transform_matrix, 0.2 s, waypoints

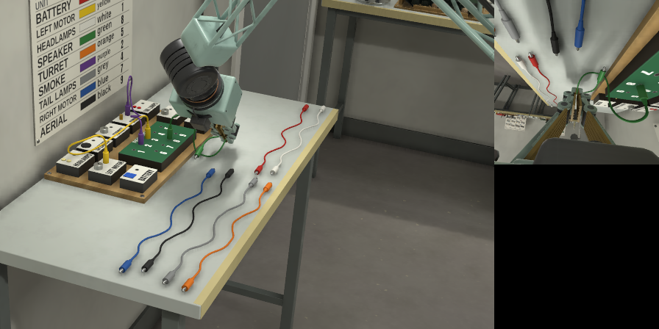R 856 -394 827, 0 -73 -68, 100 0 0, 2. Camera 309 1178 1577, 27 -86 -44, -94 -34 8
matrix: 0.000 1.000 0.003 0.856 0.685 0.003 -0.729 -0.394 -0.729 0.002 -0.685 0.827; gripper: 0.002

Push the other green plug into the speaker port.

matrix: 0.000 1.000 0.003 0.856 0.653 0.002 -0.757 -0.389 -0.757 0.002 -0.653 0.815; gripper: 0.000
